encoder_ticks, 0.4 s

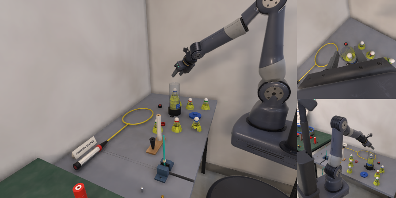R joints -12 16 103 -49 27 -113, 559 27 282, 70 -21 -69, -29 -96 0, 50. Torso joints 468. Base. Camera -30 882 526, 66 -66 -36, -72 -69 -6
1914,2226,3218,1488,2355,757,50,468,0,0,2048

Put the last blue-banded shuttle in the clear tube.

2083,2199,3338,1294,2114,746,50,468,0,0,2048
